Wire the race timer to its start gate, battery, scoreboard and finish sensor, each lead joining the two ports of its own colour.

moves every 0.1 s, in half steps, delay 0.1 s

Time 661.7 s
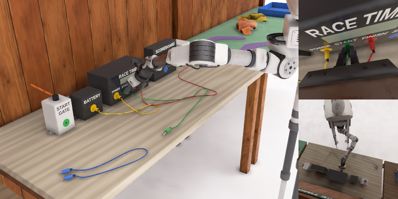C526 R467684646448575541562500579013e545604554

R497500504
R500498500
hold
hold
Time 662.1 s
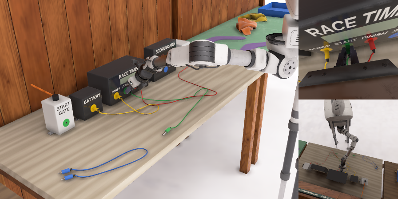C526 R467684646447574542562500579013e545604553

R500500502502500502518
R499500504
hold
R498500502
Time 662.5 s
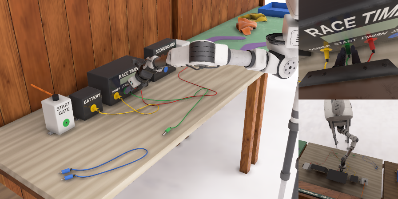C526 R467684646447574542562500579031e545604554

hold
hold
hold
hold
R510488492500494500500
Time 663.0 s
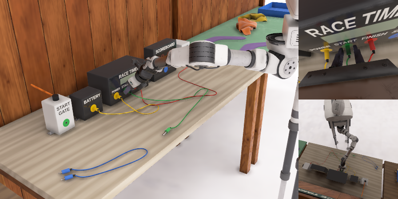C526 R467684646447573542562500579031e545605553

R523476478500484500500
R544464456500468500500e523478460
R560462435500452500500e528488443
R574474409500436500500
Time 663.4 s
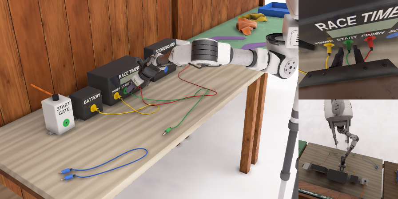C526 R473679640441573533549500587031e549601546

R580490392500424500500e525502446
R584502381500420500500e520518453
R584506379500420500500
R586508379500420498500
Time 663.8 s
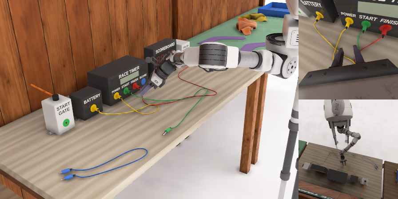C526 R489676618431573500500499600031e554603536

R586508379498418498500
R589508377498418498500
R588508381498420498500e515500479
R580508392498428498500e515490485
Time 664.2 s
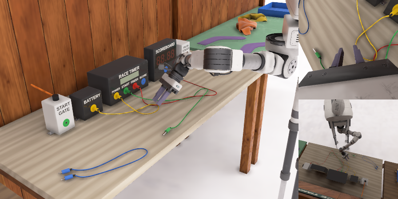C526 R506678594442573464447499585031e557603531

R568508408498438498500e518484483
R551506431498454500500e513496486
R536504454498468498500e509504488
R519502477498482498500
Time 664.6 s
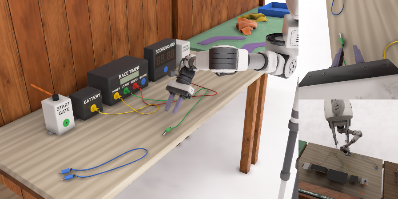C526 R519678577460573445419499558031e560602527

hold
hold
hold
hold
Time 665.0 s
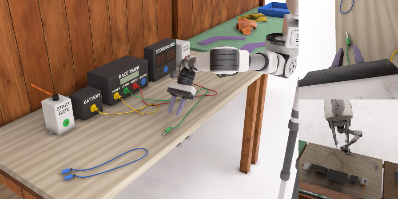C526 R520679575463573442416500554031e560602527

R492514488
R483528474
R475540462
R472546457
R477544463
